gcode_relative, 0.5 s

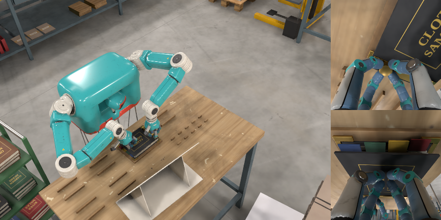R 310 -59 57, 1 41 -91, -72 64 28, 10, tips 0 -12 123, 12 0 123, 0 11 123, -12 0 123. L 351 67 55, 0 1 -100, -33 -94 -1, 15, tips 0 15 122, 15 0 122, 0 -14 121, -14 0 121. Base. Camera 1316 -731 1494, -52 48 -71, 71 70 -4

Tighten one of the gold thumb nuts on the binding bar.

T1 G91 G1 X0.0 Y0.0 Z0.0 A0.0 B0.0 C0.0 S15.9
T2 G91 G1 X-0.4 Y0.6 Z0.5 A0.0 B0.0 C0.0 S0.4
